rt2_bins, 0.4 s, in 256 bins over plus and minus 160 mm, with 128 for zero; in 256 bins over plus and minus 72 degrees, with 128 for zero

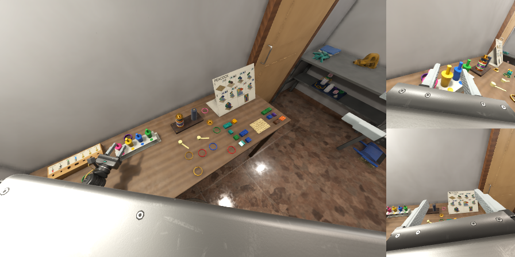R 408 -395 584, 84 53 -7, 53 -81 24, 110. L 397 475 156, 99 -9 -7, -9 -100 0, 50. Base. Head 8 55. Camera 121 10 817, 57 8 -82, 14 -99 0

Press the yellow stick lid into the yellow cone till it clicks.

0 128 128 128 128 128 128 0 100 130 150 128 127 128 1 128 128 128 128 128
